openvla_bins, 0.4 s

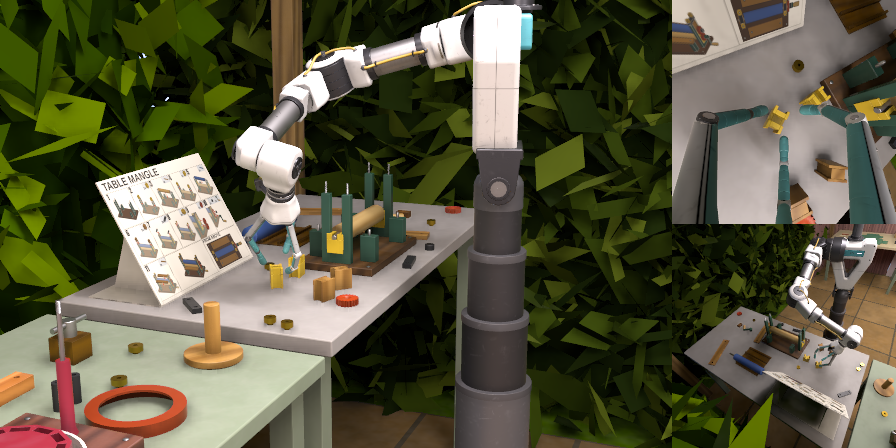R -128 81 2098, -6 71 70, 99 -5 13, 55, tips 0 -34 200, 30 17 200, -29 17 200. Base. Camera 634, -1 -97 -24

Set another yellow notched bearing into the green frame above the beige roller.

128 145 132 128 128 128 81 128 128 128 128 128 128 128 128 128 128 128 128
